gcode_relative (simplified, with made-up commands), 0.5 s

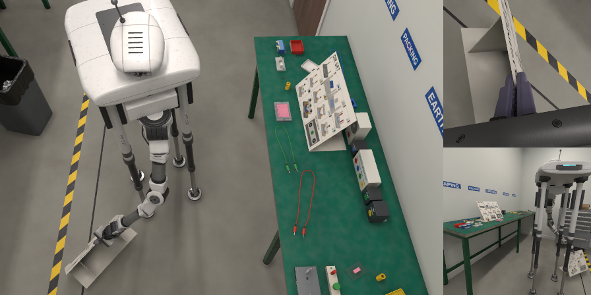R 333 -475 336, -11 -65 -75, -76 -43 49, 3. Base. Camera 1116 -121 2375, -46 22 -86, 39 92 3

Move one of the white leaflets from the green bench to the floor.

G91 G1 X0.3 Y-0.4 Z-29.8 A0.0 B0.0 C0.0 S0.0
